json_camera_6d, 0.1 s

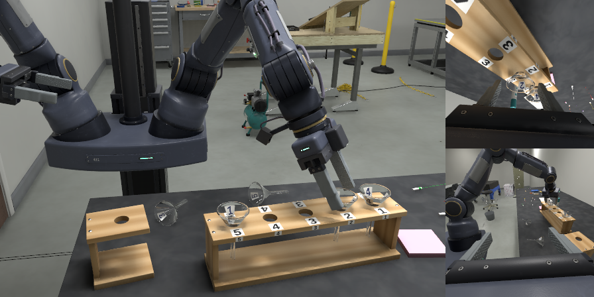R -341 -121 842, 97 17 18, 10 37 -92, 110. L 208 76 711, 44 89 11, 49 -35 80, 70. Camera 485, -1 -92 -40
{"right": {"position": [-0.341, -0.121, 0.842], "rotation": [0.221, -0.913, -0.344, 0.102, 0.372, -0.923], "gripper": 0.110}, "left": {"position": [0.208, 0.076, 0.711], "rotation": [-0.747, 0.298, 0.594, 0.495, -0.348, 0.796], "gripper": 0.070}}

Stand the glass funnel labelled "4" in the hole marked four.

{"right": {"position": [-0.341, -0.121, 0.842], "rotation": [0.221, -0.913, -0.343, 0.102, 0.371, -0.923], "gripper": 0.110}, "left": {"position": [0.216, 0.049, 0.702], "rotation": [-0.747, 0.300, 0.593, 0.495, -0.344, 0.798], "gripper": 0.070}}
